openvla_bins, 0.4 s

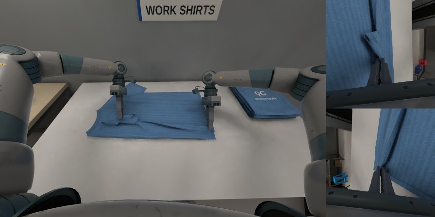R 252 101 586, 2 100 7, -2 -7 100, 5. L -238 44 610, 2 100 9, 2 9 -100, 3. Base. Head 3 49. Camera 537, 0 -66 -75

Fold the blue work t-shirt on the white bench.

128 128 128 128 128 128 13 128 131 137 127 128 128 0 128 128 128 128 128
